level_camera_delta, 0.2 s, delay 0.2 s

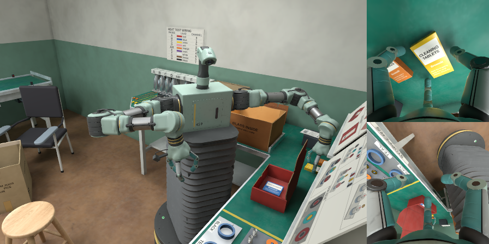R 10 611 840, 20 98 4, 14 -7 99, 60, tips 0 -38 140, 33 19 139, -33 19 140. L 739 779 1149, 0 100 1, -67 0 -74, 101, tips 0 58 147, 51 -29 147, -51 -29 147. Base. Camera 801, 1 41 91, 100 -1 0

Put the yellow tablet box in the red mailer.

R500500500500500500499t500500500i499500500m500501500 L499509499500500500499t500500500i500500500m500500500 B500500500
